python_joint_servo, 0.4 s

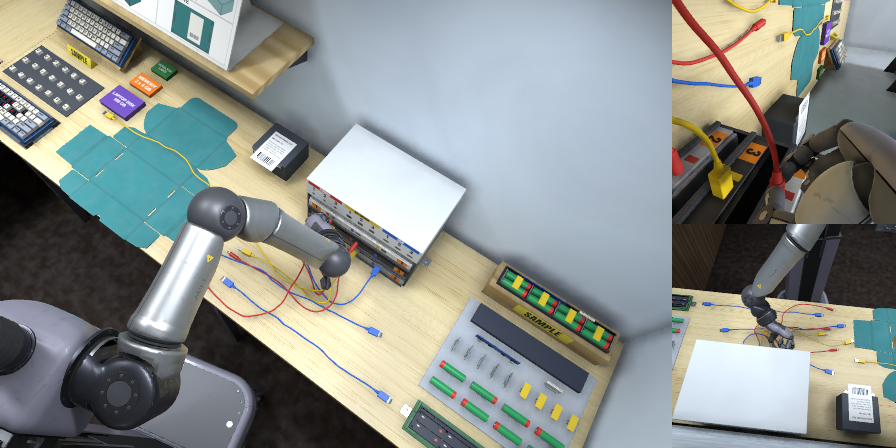R joints 109 -4 -38 96 -56 73 -18, 563 -276 124, 68 -18 -71, 25 97 0, 1, tips 15 29 90, 16 48 92, 6 38 53, -8 36 47. Torso joints 834. Base. Camera 81 -431 1130, 44 12 -89, 36 -93 5
arm.servo_j([1.895, -0.064, -0.667, 1.667, -0.979, 1.270, -0.310])
arm.gripper.move(0.001)
arm.move_thumb(0.015, 0.029, 0.090)
arm.move_index(0.016, 0.048, 0.092)
arm.move_middle(0.006, 0.038, 0.053)
arm.move_ring(-0.008, 0.036, 0.047)
torso.move(0.834)
base.move(0.000, 0.000, 0.000)

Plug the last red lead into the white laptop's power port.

arm.servo_j([1.889, -0.057, -0.671, 1.638, -0.987, 1.261, -0.291])
arm.gripper.move(0.000)
arm.move_thumb(0.017, 0.043, 0.082)
arm.move_index(0.018, 0.036, 0.085)
